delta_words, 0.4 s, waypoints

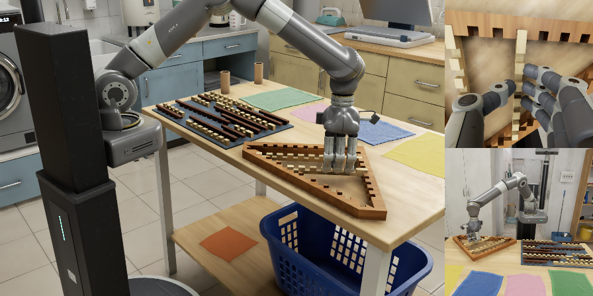R 310 562 1097, -1 100 -8, -13 -8 -99, 8, tips 0 -17 176, 30 15 178, 0 14 178, -30 14 179. Base. Camera 612, -1 42 91, 100 2 0

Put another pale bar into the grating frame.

R down 7 close 8t500513495i500493497m500494498r500493497 B500500500
